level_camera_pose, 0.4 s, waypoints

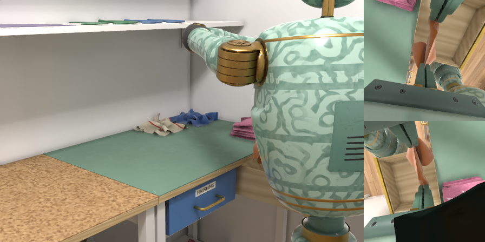R 379 336 1603, -15 97 -19, -78 0 62, 2. L 311 336 1514, 0 100 -1, 79 -1 -62, 2. Base. Camera 1312, 0 24 97, 100 0 0
R595584651485597481422500562002 L578584629500600499579499438002 B500500500

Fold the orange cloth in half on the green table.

R594584651485597481422500562004 L578584629500600499579499438000 B502498604
